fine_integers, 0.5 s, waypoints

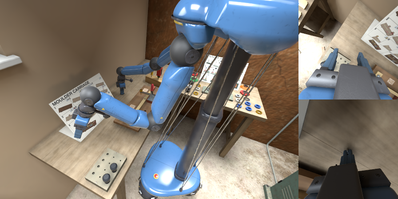R 612 -175 22, 0 0 -100, 71 -70 0, 3. L 447 440 262, 34 15 -93, 41 -91 0, 62. Base. Camera 18 721 814, 26 -73 -63, -92 -39 8
61224,-17451,2235,28956,12140,7,305,44689,43956,26229,-29408,-6282,-5707,6213,0,0,0

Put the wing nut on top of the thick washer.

58235,-13168,5408,25662,18085,49,0,44678,43958,26235,-29408,-6282,-5710,6214,0,17,1
